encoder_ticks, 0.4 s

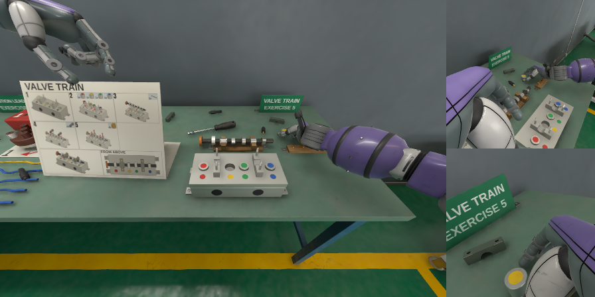R joints 101 48 -88 79 20 -41 139, 732 -277 22, 62 44 -64, 57 -82 -1, 29, tips 15 17 124, 15 77 126, 7 43 74, -10 40 66. L joints 106 52 -26 86 115 -104 19, 461 224 341, -41 -49 -77, -77 64 0, 25, tips 15 -19 125, 15 -75 125, 6 -43 74, -10 -40 66. Torso joints 368. Base. Head 0 42. Camera 188 0 414, 74 0 -67, 0 -100 0
3198,2599,1051,2952,2278,1576,3634,29,15,17,124,15,77,126,7,43,74,-10,40,66,3258,2639,1757,3025,3359,868,2268,25,15,-19,125,15,-75,125,6,-43,74,-10,-40,66,368,0,0,2048,2047,2530

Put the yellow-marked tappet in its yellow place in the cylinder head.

3198,2599,1051,2952,2278,1576,3634,19,15,23,124,15,68,126,7,44,73,-10,41,66,3258,2639,1757,3025,3359,868,2268,25,15,-19,125,15,-75,125,6,-43,75,-10,-40,66,368,0,0,2048,2047,2529
